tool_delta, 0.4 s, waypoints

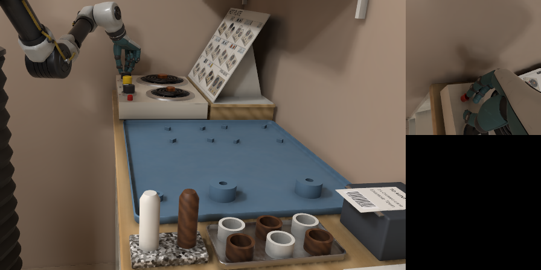R -266 276 1509, 0 100 0, 46 0 89, 23, tips 15 29 124, 24 69 127, 6 65 125, -10 40 66, -21 39 60. Base. Camera 369, 2 32 95, 100 -6 0

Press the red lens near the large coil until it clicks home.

R498485466500500500508t500495500i499501499m500505500r500500500l500500500
